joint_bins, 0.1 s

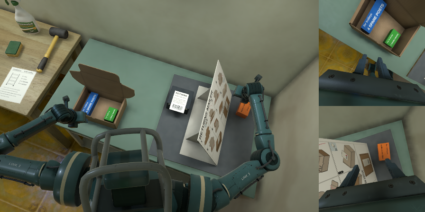R joints 79 53 -73 69 71 -77 26, 615 -430 202, 34 -9 -94, -20 -98 2, 76. L joints 63 94 -75 132 79 -65 53, 344 346 157, 25 -11 -96, 19 -97 16, 31. Torso joints 436. Base. Camera -33 -58 1262, 44 3 -90, 17 -98 5

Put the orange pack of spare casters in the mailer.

122 124 129 112 128 137 121 177 128 128 128 128 128 128 128 71 128 128 128 128
